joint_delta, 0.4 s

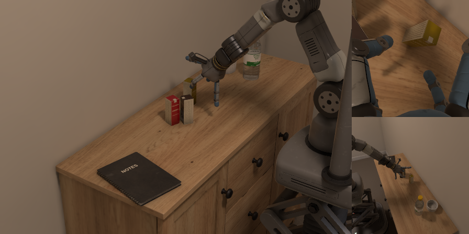R joints 6 26 114 93 -5 3, 512 -69 918, 62 -16 -77, -24 -97 0, 61, tips 0 -38 123, 94 0 111, 0 37 123, -94 0 111. Torso joints 175. Camera -421 1441 1807, 49 -71 -50, -82 -57 0

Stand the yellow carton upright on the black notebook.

R595549447577661261501t500501500i503500497m500501500r497500497
